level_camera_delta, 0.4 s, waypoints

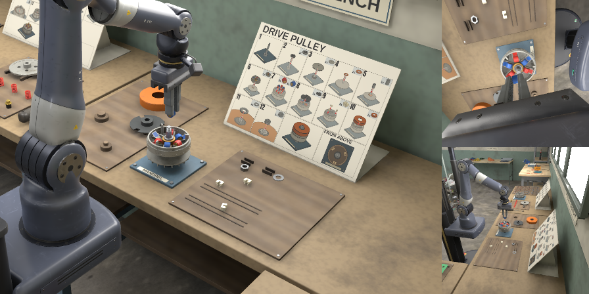R -77 838 1456, 0 100 -1, -51 0 -86, 13. Base. Camera 1000, 3 54 84, 100 -5 0

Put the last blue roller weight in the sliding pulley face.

R474524509500508501495 B500500500
